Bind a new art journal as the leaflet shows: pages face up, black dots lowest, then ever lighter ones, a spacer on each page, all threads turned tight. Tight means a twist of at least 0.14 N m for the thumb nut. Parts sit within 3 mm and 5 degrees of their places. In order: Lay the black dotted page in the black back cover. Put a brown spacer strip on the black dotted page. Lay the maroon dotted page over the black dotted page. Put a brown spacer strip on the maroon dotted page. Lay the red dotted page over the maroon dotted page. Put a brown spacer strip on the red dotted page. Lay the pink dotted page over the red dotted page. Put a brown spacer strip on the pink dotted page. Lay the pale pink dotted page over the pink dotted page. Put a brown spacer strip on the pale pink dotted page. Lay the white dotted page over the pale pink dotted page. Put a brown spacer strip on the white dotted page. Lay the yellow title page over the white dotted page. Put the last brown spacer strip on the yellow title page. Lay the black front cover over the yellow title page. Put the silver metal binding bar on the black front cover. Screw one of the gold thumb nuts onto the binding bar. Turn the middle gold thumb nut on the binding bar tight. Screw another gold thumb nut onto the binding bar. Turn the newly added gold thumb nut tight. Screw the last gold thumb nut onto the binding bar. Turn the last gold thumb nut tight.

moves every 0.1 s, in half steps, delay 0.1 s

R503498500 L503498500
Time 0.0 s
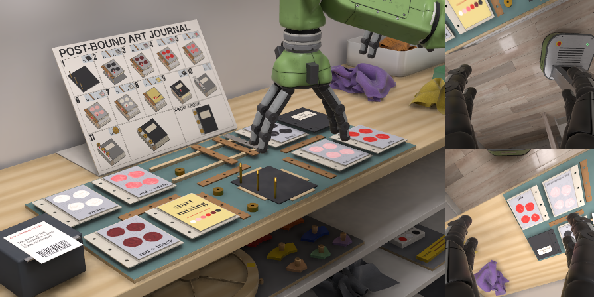C523 R595596622500600500405500470127t518426647i518574647m482574647r482426647e655548576 L529606515500600500595500531126t518574647i518426647m482426647r482574647e605558514

hold
Re499496502 Le496518499
hold
R503500497
R508498497 L506498502500508500500
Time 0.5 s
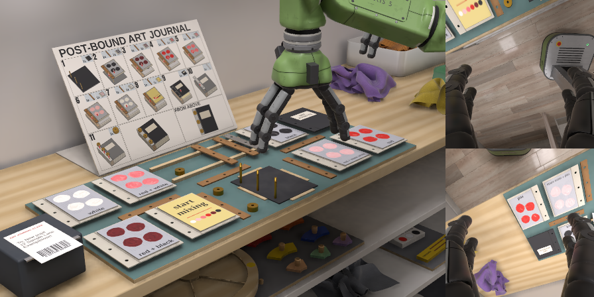C523 R596596623500600500405500470127t518426647i518574647m482574647r482426647e655548576 L529606515500600500595500531126t518574647i518426647m482426647r482574647e605560514

R520500496 L512498513502520501500
R539502497 L524496534502542501500
R559502498 L538496557502568501500
R574504497497500500500 L546494569503584500500
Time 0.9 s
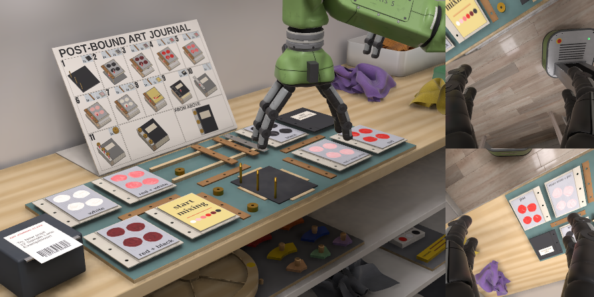C523 R599596622500600500405500470127t518426647i518574647m482574647r482426647e658549575 L531605518500600500599500516126t518574647i518426647m482426647r482574647e607560514

R579504497 L548494573503590500500
R578506495497500497500 L547494574503592497500
R575506496 L547496574503592497500
R501498498500500500500 L501500498500500500500
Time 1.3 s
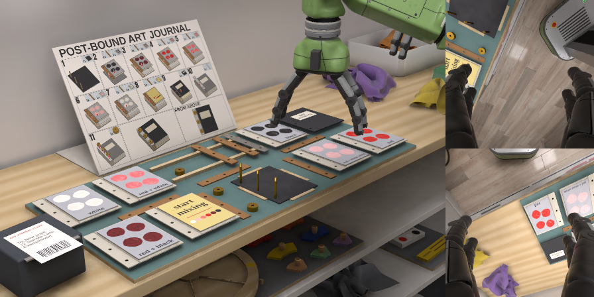C523 R614597622500600499405499470127t518426647i518574647m482574647r482426647e668553571 L541605533500600501589500455126t518574647i518426647m482426647r482574647e612561511

L482502466
hold
R462498499 L482504466501456498500
hold
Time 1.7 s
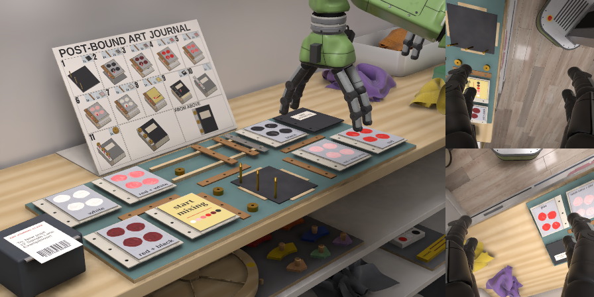C523 R619597621499600499405499469127t518426647i518574647m482574647r482426647e672554569 L543604537500600500579500439126t518574647i518426647m482426647r482574647e612561510

hold
R507500498 L493498502499504502500
R514498499503500500500 L482498503499512502500
R527500499 L455496509500528500500
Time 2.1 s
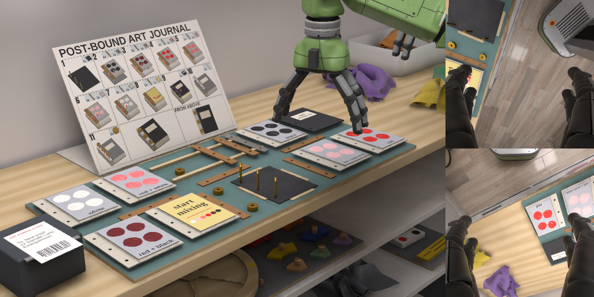C523 R614597622500600498405500470127t518426647i518574647m482574647r482426647e669553571 L540605533501600501589500454126t518574647i518426647m482426647r482574647e611560511

R538500498 L428496517502544501500
R545504499498500499500 L410496525502556501500
R547504501 L406496533500558500500e400508530
R548504499 L420494547501560498500e412498530
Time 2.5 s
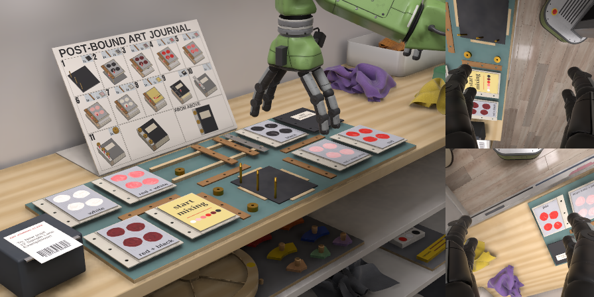C523 R621598622500600500405500470127t518426647i518574647m482574647r482426647e673554568 L527604537501600501573500431126t518574647i518426647m482426647r482574647e597562515

R548502499498500499500 L447494562503560500500
R551500499 L480494570502560501500
R554502499497500497500 L504494569502558501500
R551502499 L518492568502558501500
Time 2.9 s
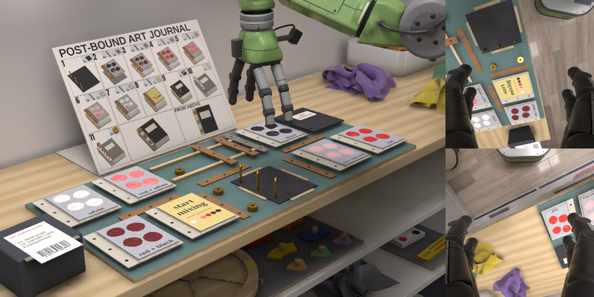C523 R630598622501600499405500469127t518426647i518574647m482574647r482426647e678555565 L514604549503600500537499407126t518574647i518426647m482426647r482574647e582561522

R548504499 L525494569503558500500
R548504499498500499500 L531496571501558498500e498494524
R548502499e511498493 L537496574501558498500e500488524
R548502499497500500500 L547496574501558498500
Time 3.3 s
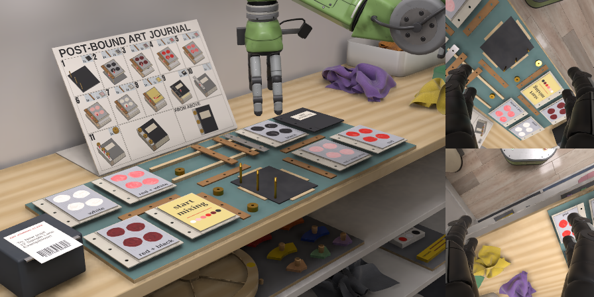C523 R640599622501600497405500469127t518426647i518574647m482574647r482426647e683555562 L519603563504600500496500400126t518574647i518426647m482426647r482574647e581560526

R551504499 L557496572501558498500
R551502499498502499500 L571496568501558498500
R551502499 L582494565500558497500
R548502499498500499500 L594496557500558497500
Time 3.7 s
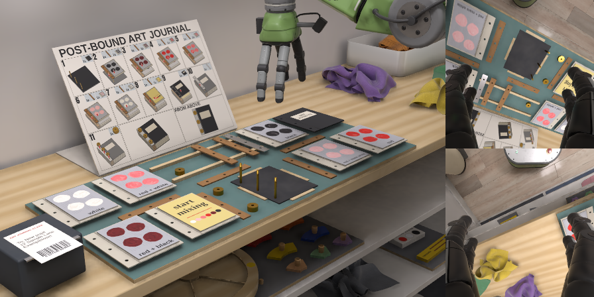C523 R650600622501600496405500470127t518426647i518574647m482574647r482426647e687556560 L529603579504600498456500410126t518574647i518426647m482426647r482574647e583559531

R548502499 L600494549498558499500
R548504499498500499500 L611496540500558497500
R548504499497500497500 L619496531500560497500
R541502498 L602498519500548497500
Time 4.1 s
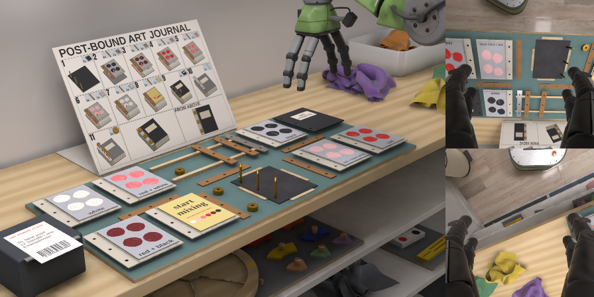C523 R660600622502600495405500470127t518426647i518574647m482574647r482426647e690556557 L550602589503600495423499437126t518574647i518426647m482426647r482574647e590559531

R528500498 L572498509500534497500
R514500499 L538498501500518497500
R504500498
L501500498
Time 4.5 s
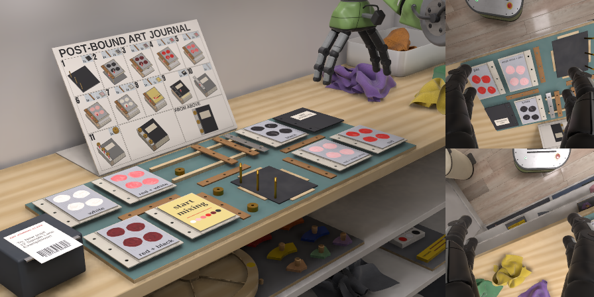C523 R666601622502600494405500470127t518426647i518574647m482574647r482426647e692555556 L566601592502600494409500460126t518574647i518426647m482426647r482574647e595559529

hold
hold
hold
L503498497
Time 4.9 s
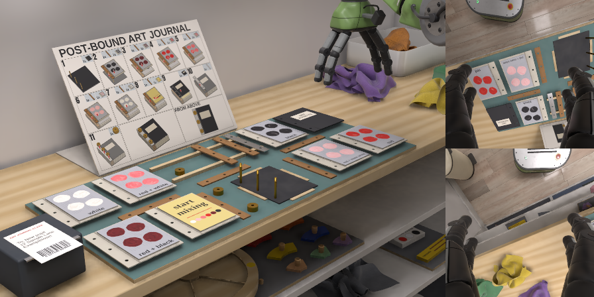C523 R666601622503600494405501470127t518426647i518574647m482574647r482426647e692555556 L566602592503600494408500460126t518574647i518426647m482426647r482574647e595559529

R503498497 L504498495
R503498497 L503498497
hold
hold
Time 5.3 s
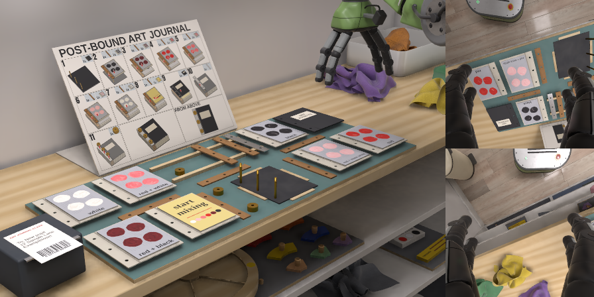C523 R667601622503600494405501470127t518426647i518574647m482574647r482426647e692555555 L566601592503600494409500460126t518574647i518426647m482426647r482574647e596559528

hold
B501503503
B504511511
B508523521
B512534532
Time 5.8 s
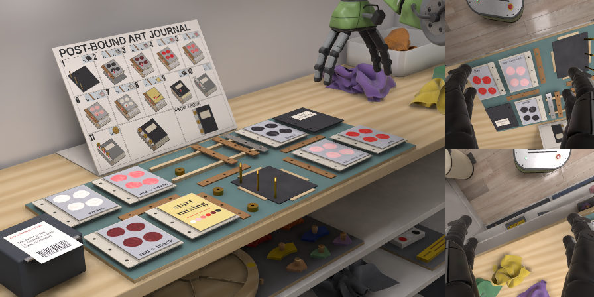C523 R665601622502600494405500469127t518426647i518574647m482574647r482426647e690555556 L565601591503600494409500458126t518574647i518426647m482426647r482574647e594559528

B515544541
B518552549
B519558554
B520562558
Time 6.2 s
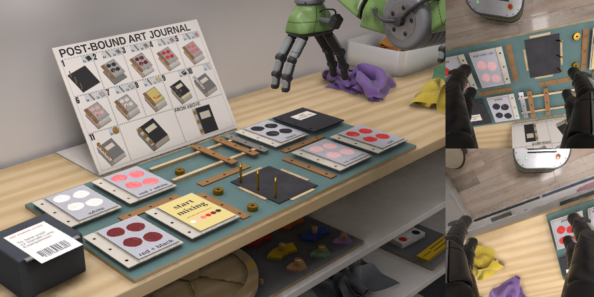C523 R633601622503600494409500458127t518426647i518574647m482574647r482426647e666555560 L537601581504600494414500449126t518574647i518426647m482426647r482574647e574559521

B520563559
B520561557
B518556553
B516550548
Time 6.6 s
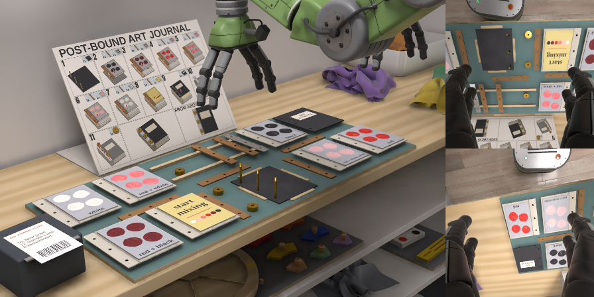C523 R588601616504600495417501444127t518426647i518574647m482574647r482426647e631555560 L500602559505600495424500435126t518574647i518426647m482426647r482574647e547559506

B514542540
B512533531
B508521520
B503510509
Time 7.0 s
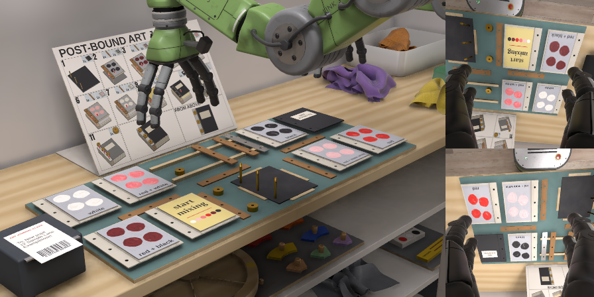C523 R556601607505600496425501434127t518426647i518574647m482574647r482426647e606555556 L476602540506600496432501427126t518574647i518426647m482426647r482574647e529559493

hold
hold
R506498500
hold
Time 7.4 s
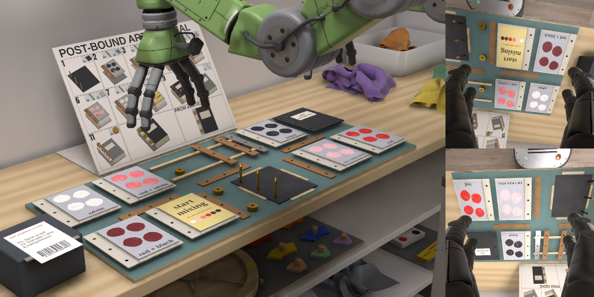C523 R553601606505600495426501433127t518426647i518574647m482574647r482426647e603555555 L474601537505600495433500426126t518574647i518426647m482426647r482574647e527559491

hold
hold
hold
hold
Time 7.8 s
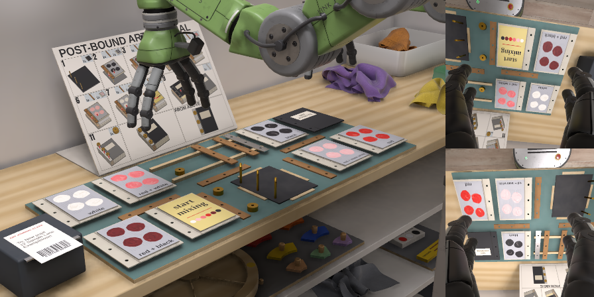C523 R552601606505600495426501433127t518426647i518574647m482574647r482426647e603555556 L473602537506600495433500425126t518574647i518426647m482426647r482574647e526559492

hold
hold
R503502500 L503502500
R500514500e499516502 L500516500e499516502
